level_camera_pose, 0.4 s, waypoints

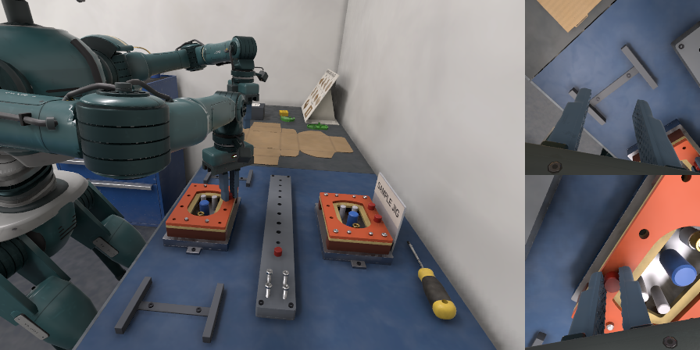R -66 332 579, 0 100 1, -76 0 -65, 14. L -53 225 841, 0 100 0, 54 0 -84, 42. Base. Camera 1202, 2 43 90, 100 -4 0
R483583395500600501424500435014 L487556460500600500554500416042 B500500500

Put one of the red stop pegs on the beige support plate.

R483583395500600500424500435029
